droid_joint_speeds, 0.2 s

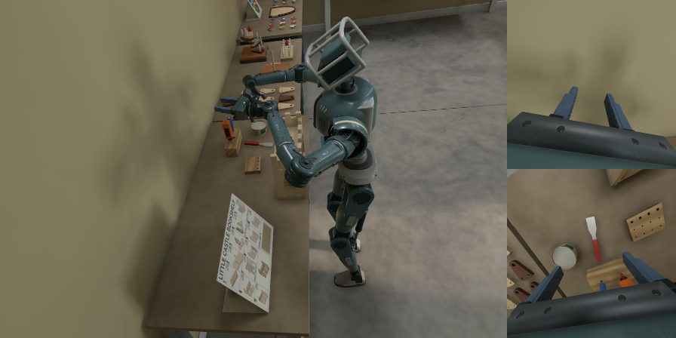R joints 61 55 -54 87 72 -100 37, 500 -363 228, 1 0 -100, 19 98 0, 110. L joints 121 56 -90 126 31 -57 80, 521 149 642, 97 -25 6, -25 -97 0, 50. Torso joints 496. Base. Camera 144 1301 1386, 19 -71 -68, -98 -10 -17

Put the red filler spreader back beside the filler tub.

[0.08, 0.07, 0.07, 0.14, 0.09, -0.16, 0.07, 0.00, 0.00, 0.00, 0.00, 0.00, 0.00, 0.00, 0.00, 0.55, 0.000, 0.000, 0.000, 0.00]
